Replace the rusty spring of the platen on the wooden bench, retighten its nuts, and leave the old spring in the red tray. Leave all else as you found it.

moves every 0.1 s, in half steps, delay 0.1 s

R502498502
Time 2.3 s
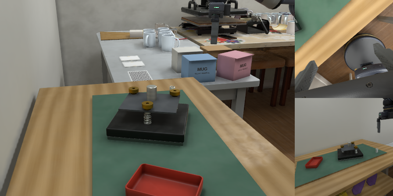C522 R559553518499600499523501597110e638523524

B502503501
B505512503
B511524505
B516536508
B520545510
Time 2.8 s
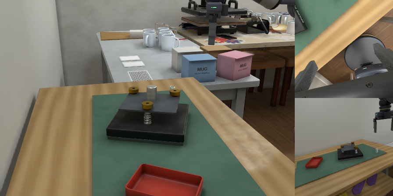C522 R552552509499600499521501598110e631524516

B523552512
B525556513
B525557514
B525557514
B523553513
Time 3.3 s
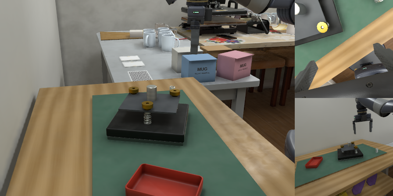C522 R532553476499600499516501599110e611524487

B520546510
B517538509
B513528507
B507516504
hold
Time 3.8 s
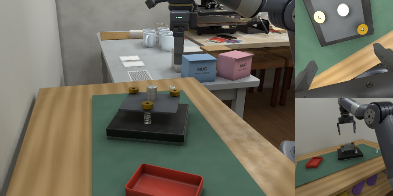C522 R521553455500600500513500599110e599523469

hold
hold
R500500498
hold
hold
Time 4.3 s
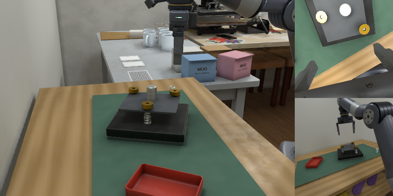C522 R521553455499600499513501599110e599524469

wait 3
R502500502e504488500
Re508478501
Re510474501
Re510472501
Re510466501
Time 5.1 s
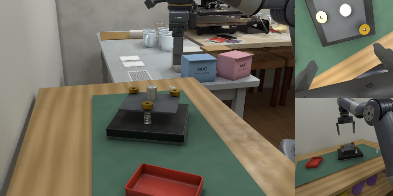C522 R521553455500600499513501599110e601518469

Re512462501
Re512458501
Re510456501
R504500500e510454501
Re508454501
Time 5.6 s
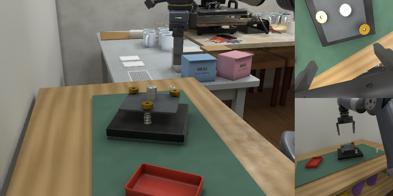C522 R521553455500600499514501599110e604507469

Re506456501
Re504458500
Re502458500
Re502458500
R502498502e500458500
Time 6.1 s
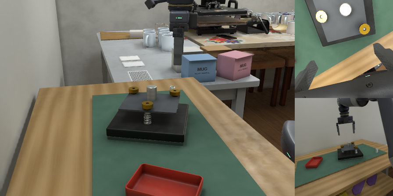C522 R521553455500600499514501599110e605495469

Re500458500
Re498458500
Re498462500
Re498468500
Re498474500
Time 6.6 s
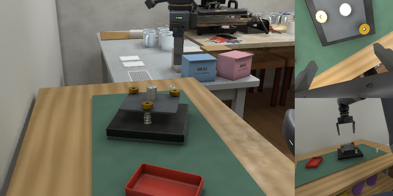C522 R521553455500600499514501599110e604485469

Re498480500
R502496502
Re500490500
hold
hold
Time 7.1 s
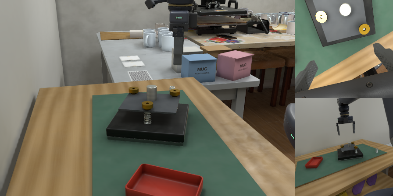C522 R521553455499600499514501599110e604481469

hold
hold
R503508512500512500460
R501522524502530500460
R500538540502552500460
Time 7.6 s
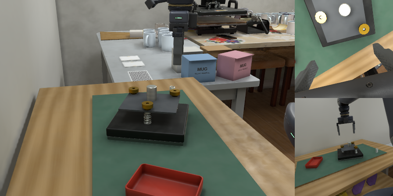C522 R521555457500600500524500597095e603482470

R499552552500570500460
R498558558500576500460
R498556556500574500467
R499544544500558502500
R501530532500540502500
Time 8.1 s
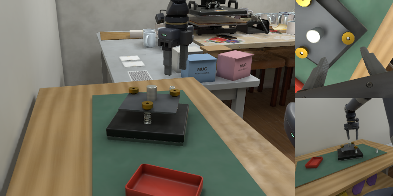C522 R520569470500600500575500566054e600483474

R502514516500520500500
hold
hold
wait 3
R504496502
hold
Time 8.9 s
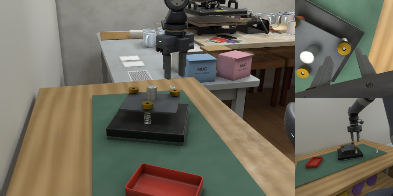C522 R520572473500600500583500556044e599484475

hold
hold
R500502500500524502500
R500506500502550502500
R502508500502572500500
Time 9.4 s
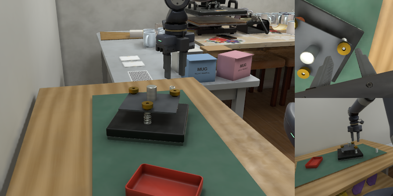C522 R520572473500600500589500545044e599484475

R502510500500590500500
R502510500500598502500
R502510500500602502500
R502510500500600502500
R502510500500602500500
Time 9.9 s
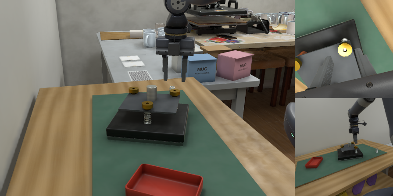C522 R520575473500600500592500462044e598484475

R504510500500602500500
R504508500500598502500
R504506500500582502500
R502504500500560500500
R502502502500532500500
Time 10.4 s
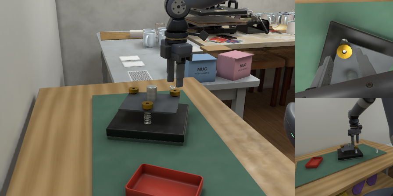C522 R520578473499600500533500405044e598485475

R502500502500512500500
hold
hold
R500512500500498500500
R502528498
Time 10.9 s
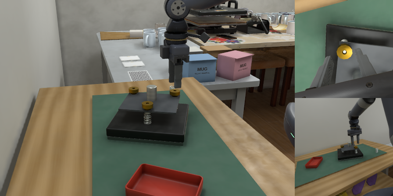C522 R520578473500600500523500403044e597485475

R502536498
R502532500
R502518500
hold
hold
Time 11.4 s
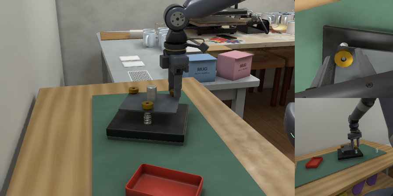C522 R520586472500600500523500403044e594487475

hold
R504498502500500500460
R502498502500500500460
R502498502500500500460
hold
hold
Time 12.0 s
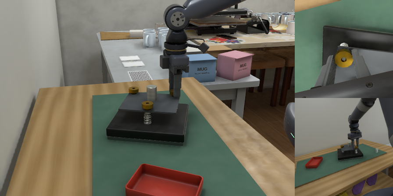C522 R520586473500600500523500403032e594487475

hold
R502500500500474500500
R502500500500430500500
R502500500500398500500
R502500500500388500500
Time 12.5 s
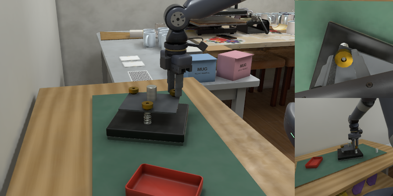C522 R520586472500600500564500423032e595487475

R502500500500390500500
R502500500500390500500
R502500500500390498500
R502500500500390498500
R502500500500386498500
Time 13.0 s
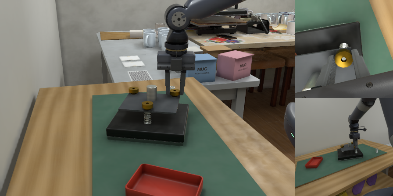C522 R521586472499600500599501515032e595486475

R502500500500388498500
R502500502500388498500
R502500500500388496500
R500500500500388496500
R500500500500388498500
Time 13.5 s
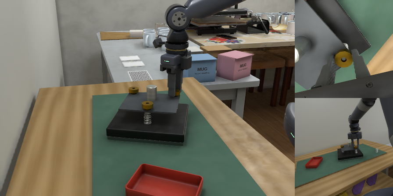C522 R521585473499600499526501597032e595486475

R500500500502390498500
R500500500502388498500
R500500500502390500500
R500500500500386500500
R500500500500386500500
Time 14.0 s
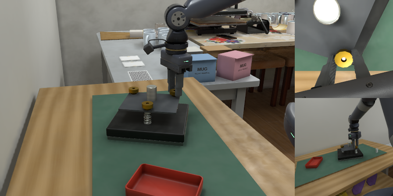C522 R521585473500600500430500571032e595486475

R500500500500388500500
R500500500500386500500
R500500500500390498500
R502502500500388498500
R502502500500388498500
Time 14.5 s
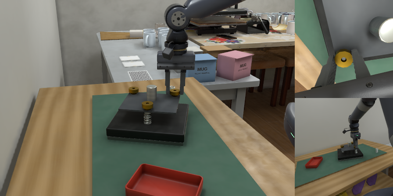C522 R520585473499600500401499484032e595486475

R502502500500390498500
R502502500500388498500
R502502500500388498500
R502502500500388498500
R502502500502414498500
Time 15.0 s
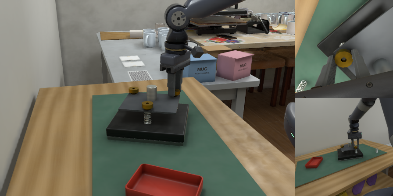C522 R520585473499600499471499404032e595486475

R502502500502456498500
hold
hold
R502502500502500498510
R502502500502500498508
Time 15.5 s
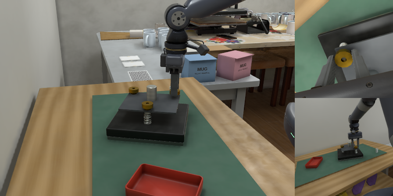C522 R520585472499600499482499402037e595486475

hold
R502498502500502500500
R502498502500510500500
R502498502500548500500
R502498500500588500500
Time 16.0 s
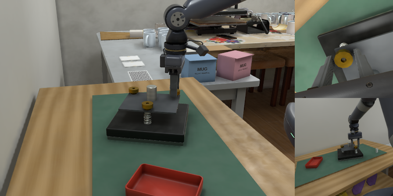C522 R520586472500600500459500409040e594487475

R502498500500608502500
R502500500502610502500
R502500500502612500500
R502498502500610500500
R502498502500610502500
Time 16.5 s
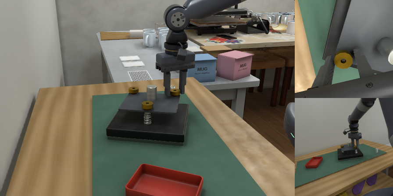C522 R520586472500600500402500479040e594487475

R504498502500610502500
R502498500500610500500
R502498500500612500500
R502500500500612500500
R502500502500612502500
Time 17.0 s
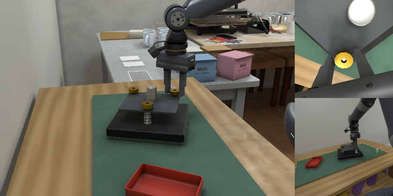C522 R520586472500600500441500581040e595487475

R502498502500614502500
R502498500500610500500
R502498500500612500500
R502500500500612500500
R502498502500612502500
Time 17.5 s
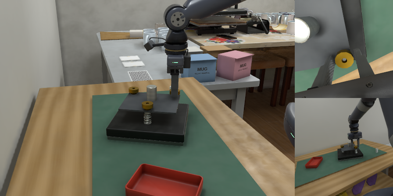C522 R520586472500600500530500595040e594487475

R502498502500612502500
R502498500500612500500
R502500500500612500500
R502500500500612500500
R502498502500612502500
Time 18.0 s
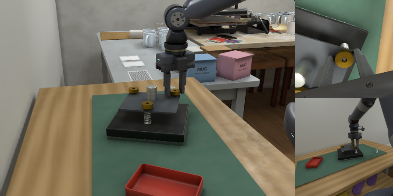C522 R520586472500600500598500521040e594487475

R502498502502610502500
R504498500502610500500
R502500500500612500500
R502500502500612502500
R502498502500614502500
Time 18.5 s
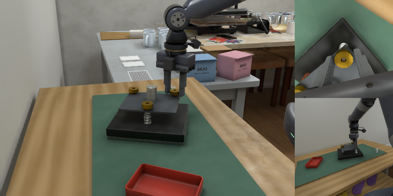C522 R520586473500600500560500420040e594487475

R502498500500604500500
R502498500500566500500
R502498500500524500500
hold
hold
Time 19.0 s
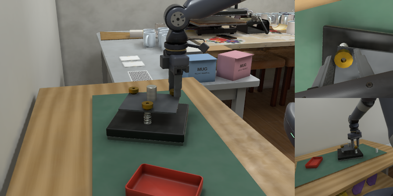C522 R520586472500600500524500403040e594487475

R502500502500500500460
hold
hold
hold
R502498500500492500500
